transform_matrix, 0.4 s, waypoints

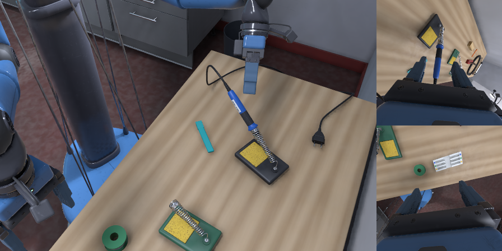R 545 -326 1069, 10 -1 -100, 32 -95 4, 94. L 518 215 1029, 45 -47 -76, 48 -59 65, 63. Camera 902 -298 1622, -50 41 -76, 64 77 -1
right matrix: 0.944 0.315 0.096 0.545 0.317 -0.948 -0.006 -0.326 0.089 0.036 -0.995 1.069; gripper: 0.094
left matrix: 0.755 0.481 0.445 0.518 0.655 -0.591 -0.471 0.215 0.036 0.647 -0.762 1.029; gripper: 0.063

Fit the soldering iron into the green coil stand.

right matrix: 0.944 0.316 0.096 0.545 0.318 -0.948 -0.008 -0.325 0.088 0.038 -0.995 1.069
left matrix: 0.756 0.482 0.444 0.532 0.654 -0.593 -0.470 0.176 0.037 0.645 -0.763 0.981
